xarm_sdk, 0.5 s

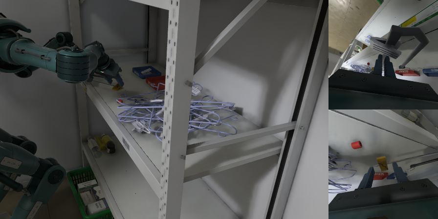R 438 -299 73, 59 15 -79, -23 97 1, 52. L 419 -113 54, 14 -60 -79, 97 23 0, 7. Base. Camera -322 -1239 507, 69 59 -42, 67 -75 5
right.set_servo_cartesian([438.4, -299.2, 73.0, 179.4, 37.7, -167.0])
right.set_gripper_position(401)
left.set_servo_cartesian([419.4, -112.9, 54.0, 180.0, 37.9, 103.0])
left.set_gripper_position(54)
base.move(0.0, 0.0, 0.0)

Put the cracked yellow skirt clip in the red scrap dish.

right.set_servo_cartesian([442.4, -297.7, 55.4, 179.4, 37.8, -167.0])
left.set_servo_cartesian([419.4, -113.0, 54.4, 179.9, 38.0, 102.9])
left.set_gripper_position(0)
base.move(-0.2, -0.2, 0.0)
